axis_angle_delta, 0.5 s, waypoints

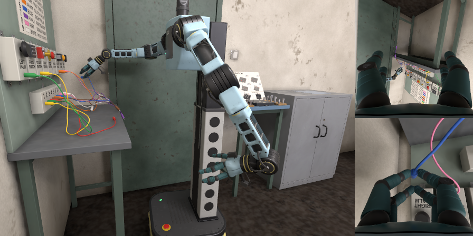R 637 -501 1045, 74 -6 -67, 9 100 1, 8, tips 18 -12 130, 19 13 131, -19 6 128, -19 -4 128. L 3 365 724, 64 -67 -39, 68 72 -12, 112, tips 19 66 131, 19 -66 131, -19 -66 131, -19 66 131. Base. Camera 290 1053 1101, -20 -95 -24, -98 20 2

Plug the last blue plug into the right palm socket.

right position: 6.2 0.8 3.3; rotation: -0.01 -0.17 0.98 12.8; gripper: 0.0; thumb: 0.0 2.0 -1.0; index: 0.0 -3.4 -2.2; middle: 0.0 -2.3 -1.4; ring: 0.0 2.3 -1.5
left position: 0.0 0.0 0.0; thumb: 0.0 0.0 0.0; ring: 0.0 0.0 0.0
base: 0.0 0.0 0.0
